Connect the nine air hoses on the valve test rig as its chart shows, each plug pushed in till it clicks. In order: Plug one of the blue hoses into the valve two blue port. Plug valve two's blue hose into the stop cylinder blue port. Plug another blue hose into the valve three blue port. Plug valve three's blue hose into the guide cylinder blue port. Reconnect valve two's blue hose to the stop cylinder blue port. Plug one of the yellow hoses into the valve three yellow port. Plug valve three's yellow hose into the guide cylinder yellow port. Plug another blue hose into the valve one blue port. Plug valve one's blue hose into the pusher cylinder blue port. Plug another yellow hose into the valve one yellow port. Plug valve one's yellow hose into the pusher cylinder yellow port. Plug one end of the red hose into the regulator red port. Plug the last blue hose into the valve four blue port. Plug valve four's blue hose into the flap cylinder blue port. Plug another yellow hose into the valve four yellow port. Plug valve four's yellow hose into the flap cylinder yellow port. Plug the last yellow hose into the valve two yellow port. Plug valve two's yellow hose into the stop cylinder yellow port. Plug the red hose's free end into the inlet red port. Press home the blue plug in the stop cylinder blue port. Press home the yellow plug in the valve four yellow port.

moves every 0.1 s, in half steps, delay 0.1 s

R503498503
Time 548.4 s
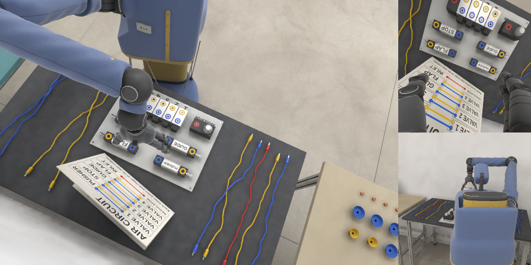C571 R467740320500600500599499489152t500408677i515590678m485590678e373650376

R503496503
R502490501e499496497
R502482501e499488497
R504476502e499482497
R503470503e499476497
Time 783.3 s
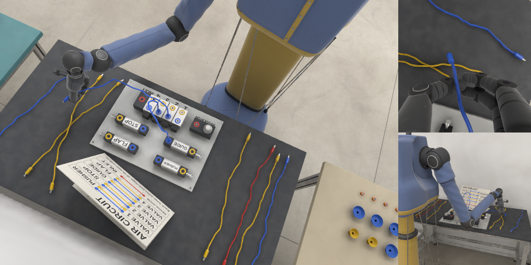C571 R389787393478598501522504597000t500492659i515503660m485503660e500764470

hold
hold
hold
hold
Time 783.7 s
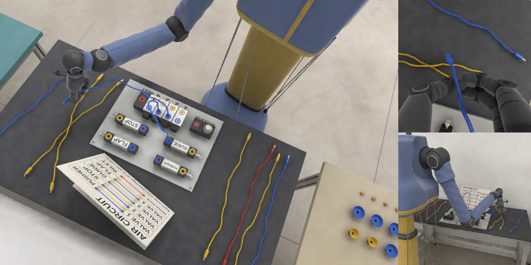C571 R389787393478598501522504597000t500492659i515503660m485503660e500764470

hold
hold
hold
hold
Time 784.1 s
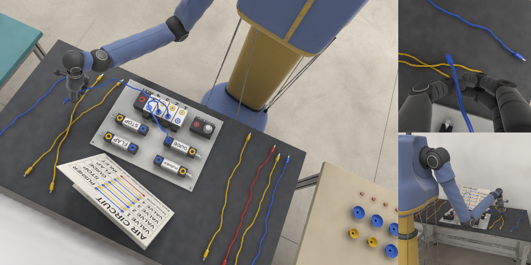C571 R389787393478598501522504597000t500492659i515503660m485503660e500764470

hold
hold
hold
hold
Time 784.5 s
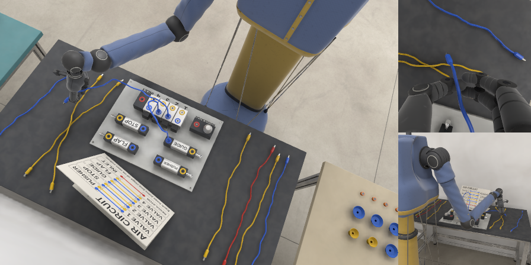C571 R389787393478598501522504597000t500492659i515503660m485503660e500764470

hold
hold
hold
hold
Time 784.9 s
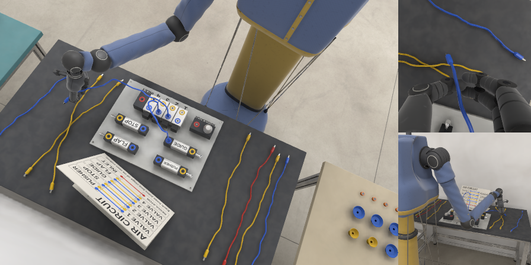C571 R389787393478598501522504597000t500492659i515503660m485503660e500764470

hold
hold
hold
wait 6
R501514503
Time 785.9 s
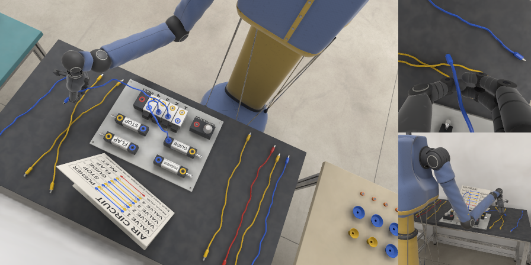C571 R389787393478598501522504597000t500492659i515503660m485503660e500764470

R500534506
R499544508
R497542507
R499542508
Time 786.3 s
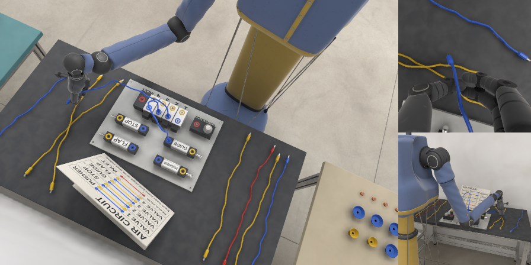C571 R389795395479598501523504597000t500492659i515503660m485503660e503765470

R499538508
R500522506t500497499i500505500m500505500
Rt500484502i500514500m500514500
Rt500478500i500529501m500529501
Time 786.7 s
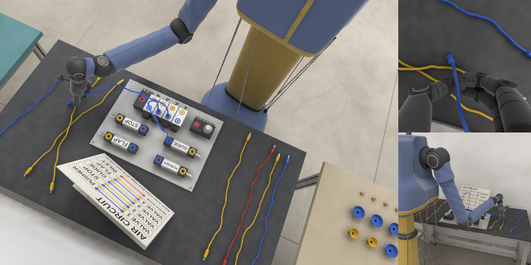C571 R388802396479598501522504597000t500490658i515505660m485505660e505766469

R503496499t500478500i500524500m500524500
Ri500517500m500517500
Ri500507499
hold
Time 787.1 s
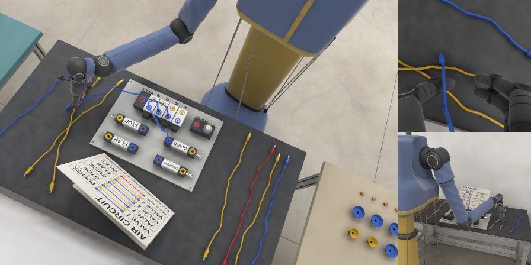C571 R388802396478598501522504597043t500466659i515532660m485532660e505766469

hold
R502494501
R502490501t500497503i500505506m500505505
Rt500493511i500514518m500513518
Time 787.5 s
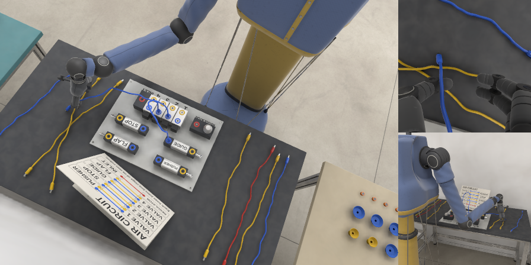C571 R388802396478598501522504597046t500465659i515533660m485533661e505766470

Rt500482517i500516515m500516515
Rt500484514
Rt500489507i500508503m500508503
hold
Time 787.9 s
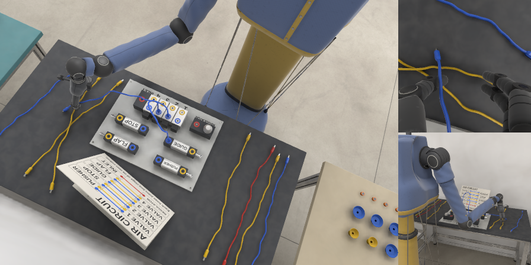C571 R388801396478598501522504597080t500447676i515550676m485550677e504766470

Rt500499499m500504501
Rt500499499
hold
hold
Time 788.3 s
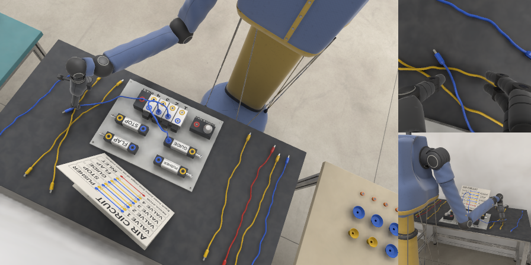C571 R388801396478598501522504597087t500445677i515554678m485554678e504766470

hold
hold
hold
hold
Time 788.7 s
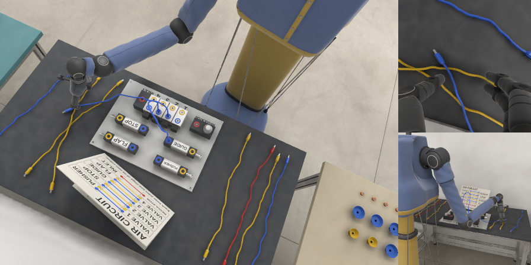C571 R388801396478598501522504597087t500445677i515554678m485554678e504766470

hold
hold
hold
hold
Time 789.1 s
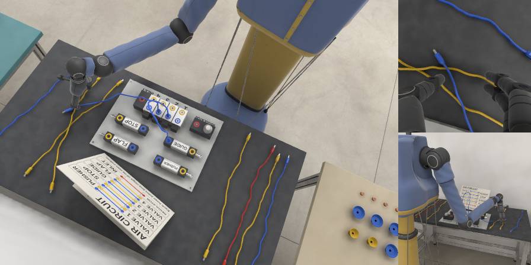C571 R388801396478598501522504597087t500445677i515554678m485554678e504766470

R498478495500500504500t500506500i500494500m500494500
R491460490499498508500t500508497i500494498m500494498
R489460489498496521500t500504500i500497500m500497500
R493472491498494532500t500502501i500497501m500497501
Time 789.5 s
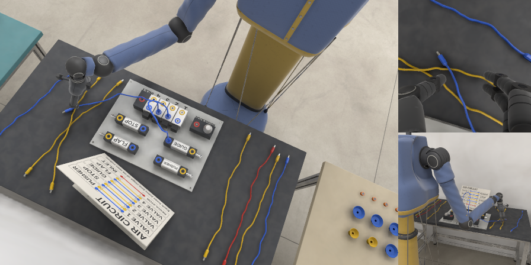C571 R386796394474597500521505598076t500451675i515549677m485549677e503765472

R499480491500492537500t500503500i500496500m500496500
R499484493502492538500t500507499i500493499m500493499
R499490493502488536500t500503497i500497498m500497498e471480594
R499490493505482535500t500501500i500499500m500499500e465472589
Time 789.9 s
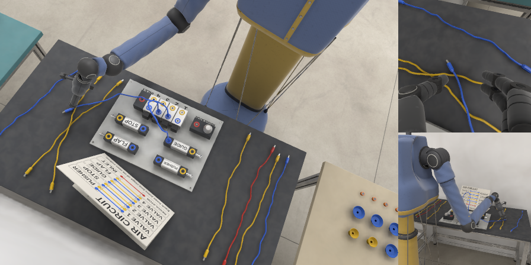C571 R384793392450587500514509599067t500455675i515545677m485545677e498763492

R499492491506478531500t500502500i500498500m500498500e460468579
R501492492508476527500t500499500i500501500m500501500e460466568
R500492494511474526500t500502499i500498499m500498499e460464564
R500494494511472524500t500504499i500497499m500497499e460462559
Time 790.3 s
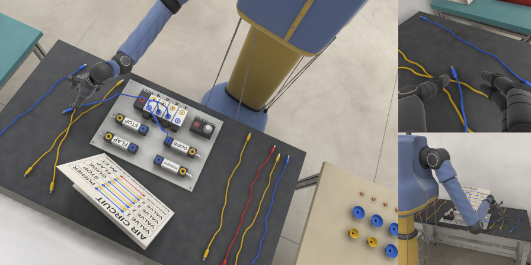C571 R383791391433574496498504600066t500456675i515544677m485544677e486753509

R500494494510472522500
R502494496515470521500t500503499
R503496497533458518500
R503496499555448514500e442440534
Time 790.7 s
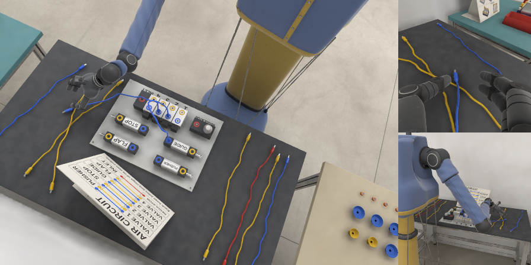C571 R383791390424564488477490597059t500460674i515541676m485541676e474742519

R503496499565444510500t500496497i500501496m500501496
R503496499570442510500t500497500i500502500m500502500
R505496498570440510500t500501499i500499500m500499500e449442513
R503494497570440510500t500498499i500501498m500501498
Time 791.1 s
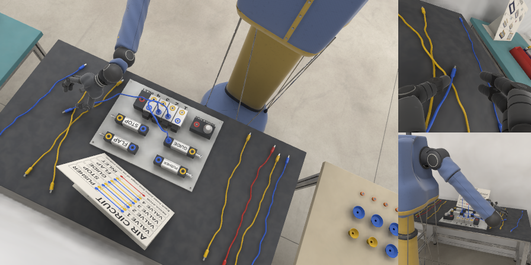C571 R382791390423562487446447565062t500457672i515542674m485542674e459726523

R503494497570442510500
R503496497570444510500
R503496499568444509500
R503496497565444510500
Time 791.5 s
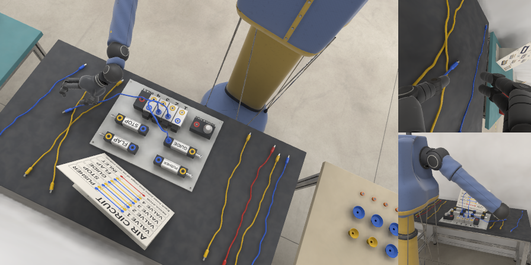C571 R382791390423562488437423506064t500456671i515542672m485542672e449713522

R502496496546454515500e465450496
R500496494525464517500
R500498496514468519500
R497494497512468518500
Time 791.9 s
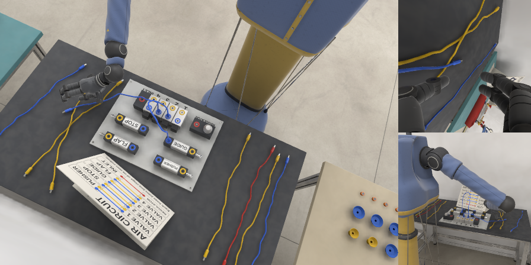C571 R382791389420558482451421463064t500456671i515542672m485542672e440701520

R496496498512468518500
R499496497511468515500
R500496500507480509500
hold
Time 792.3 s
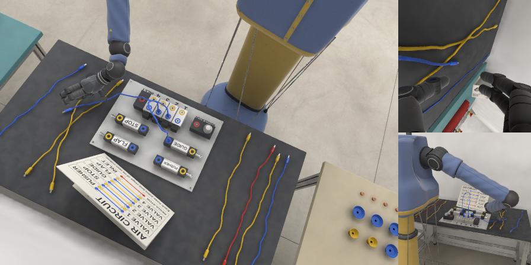C571 R381790388420551469470420447064t500456671i515542672m485542672e437695521

R504498500499498502500
hold
hold
R499496497505486504500
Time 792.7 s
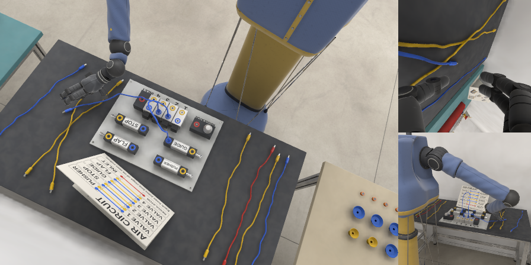C571 R381790388420550467472420447064t500456671i515542672m485542672e437695521

R497496497511472509500
R496494498514466513500
R496496498515466511500
R497496497515464506500
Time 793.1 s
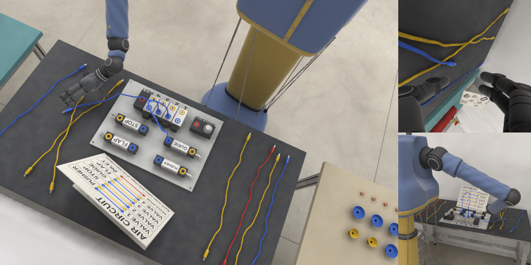C571 R380790387424548457488424437064t500456671i515542672m485542672e436690524

R495494496516464504500
R495494496516464503500
R495496496520464500500
R494496498520464498500
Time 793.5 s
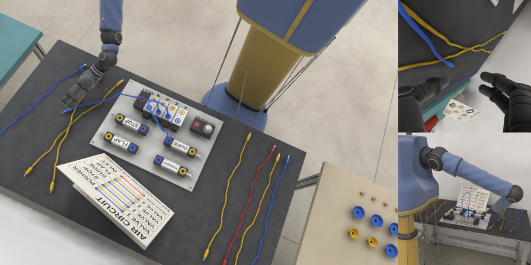C571 R379790385434552445508432427064t500456671i515542672m485542672e434682528

R493496495522466494500
R493496495523468492500
R494494493524468490500
R493496495526470489500
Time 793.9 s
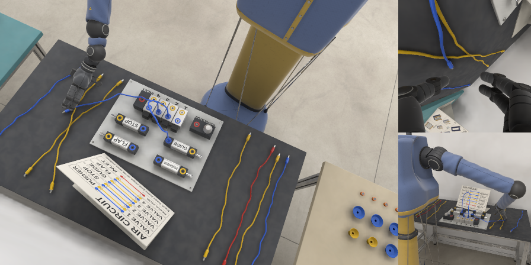C571 R377791384450562440524443421064t500456671i515542672m485542672e432675529

R492494492528474486500
R492496492529476484500
R492496492531478483500e480490450
R494498493533480484500
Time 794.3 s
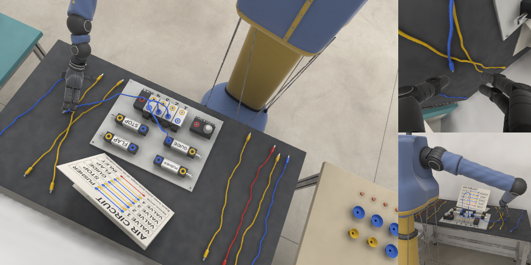C571 R376791383467577445534456417064t500456671i515542672m485542672e429672522

R493496491534482482500
R495500491535486480500
R494498489536488481500
R494500489536490482500
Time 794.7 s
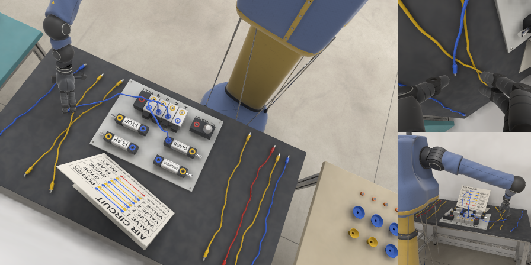C571 R375793382484591461540470413064t500456671i515542672m485542672e425674507

R494500489537492483500
R497504492539496484500
R498504490540498487500
R497512492534500492500
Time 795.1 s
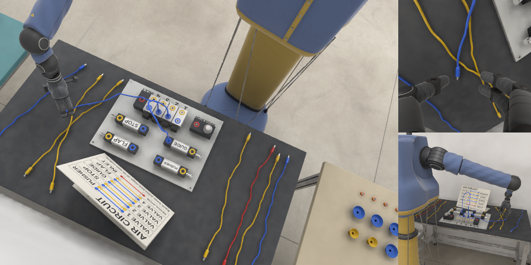C571 R373794381497599484542487410064t500456671i515542672m485542672e422676483

R497520497527500498500
R500526506517502501500
R502526512
R502518512502500501500
